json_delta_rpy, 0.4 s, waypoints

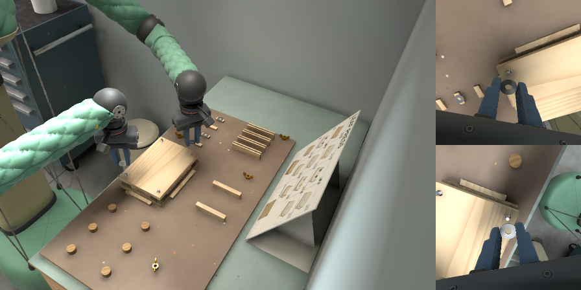R 588 51 128, 0 0 -100, -82 -57 0, 22. L 713 238 128, 0 0 -100, -56 -83 0, 23. Base. Camera 1178 -439 888, -35 64 -69, 86 51 3

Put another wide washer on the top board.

{"right": {"position": {"x": 0.0, "y": 0.4, "z": -7.6}, "grip": 0.15}, "left": {"position": {"x": -0.6, "y": 0.2, "z": -7.5}, "grip": 0.16}, "base": {"forward": -0.1, "left": 0.0, "turn_left": 0.0}}
